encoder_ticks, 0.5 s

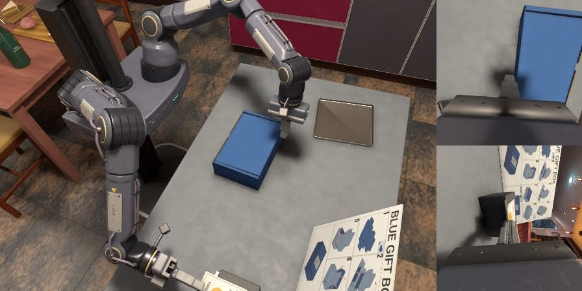R joints 13 66 -51 85 -41 -74 -51, 624 -474 935, 96 11 -25, 25 3 97, 0. L joints 0 67 32 53 -42 71 -56, 631 38 971, 1 -18 -98, -100 -5 0, 0. Torso joints 584. Base. Camera 830 -576 1759, -37 48 -79, 86 50 -10
2192,2803,1464,3021,1586,1203,1469,0,2046,2810,2418,2653,1569,2860,1414,0,584,0,0,2048

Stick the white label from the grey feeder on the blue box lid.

2191,2783,1454,3062,1571,1179,1460,0,2127,2719,2457,2830,1571,2797,1453,28,584,0,0,2049
